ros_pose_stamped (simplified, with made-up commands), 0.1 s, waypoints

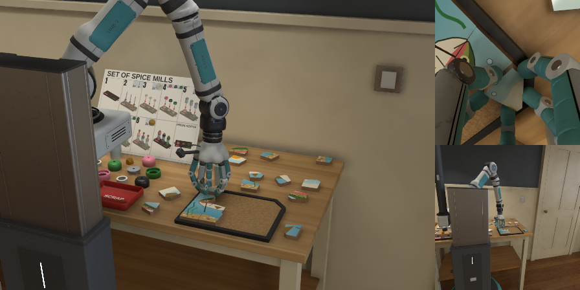R 251 -310 33, -15 0 -99, 98 -17 -15, 35, tips 0 -22 147, 29 -9 146, 14 19 146, -18 25 147, -30 -8 146. Base. Camera -1044 -850 781, 85 34 -40, 37 -93 -1
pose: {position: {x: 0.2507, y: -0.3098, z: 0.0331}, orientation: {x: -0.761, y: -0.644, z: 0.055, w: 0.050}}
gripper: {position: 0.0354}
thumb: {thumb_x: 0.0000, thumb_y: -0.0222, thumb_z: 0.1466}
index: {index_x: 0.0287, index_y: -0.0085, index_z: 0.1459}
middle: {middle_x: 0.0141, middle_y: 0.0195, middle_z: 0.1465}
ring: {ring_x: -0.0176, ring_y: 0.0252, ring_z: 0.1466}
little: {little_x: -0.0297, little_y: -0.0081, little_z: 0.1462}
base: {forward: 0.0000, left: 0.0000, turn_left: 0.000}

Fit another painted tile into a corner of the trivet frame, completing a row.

pose: {position: {x: 0.2516, y: -0.3101, z: 0.0332}, orientation: {x: -0.759, y: -0.647, z: 0.055, w: 0.049}}
gripper: {position: 0.0380}
thumb: {thumb_x: 0.0000, thumb_y: -0.0230, thumb_z: 0.1468}
index: {index_x: 0.0295, index_y: -0.0085, index_z: 0.1461}
middle: {middle_x: 0.0141, middle_y: 0.0204, middle_z: 0.1465}
ring: {ring_x: -0.0175, ring_y: 0.0262, ring_z: 0.1467}
little: {little_x: -0.0306, little_y: -0.0081, little_z: 0.1462}
base: {forward: 0.0005, left: -0.0002, turn_left: 0.001}
